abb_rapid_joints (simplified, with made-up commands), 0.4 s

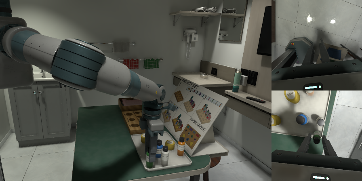R joints 69 85 -93 104 82 -67 43, 437 -580 59, -1 1 -100, -38 -93 0, 44. L joints 64 77 -79 137 -104 84 -27, 381 375 133, 0 0 -100, 100 4 0, 22. Torso joints 786. Base. Camera -17 -1094 525, 57 77 -28, 81 -59 2
T_ROB_R: MoveAbsJ [69.3,84.8,-93.4,104.3,82.2,-67.3,43.3], v10, fine, tool0;
T_ROB_R: g_MoveTo 43.9;
T_ROB_L: MoveAbsJ [64.0,77.3,-78.8,137.5,-104.1,84.5,-27.5], v10, fine, tool0;
T_ROB_L: g_MoveTo 21.6;
Set_torso [785.9];
Set_base [0.0,0.0,0.0];

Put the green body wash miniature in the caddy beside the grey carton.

T_ROB_R: MoveAbsJ [68.6,84.5,-93.7,104.1,81.6,-66.3,43.7], v20, fine, tool0;
Set_base [0.0,-0.1,0.0];
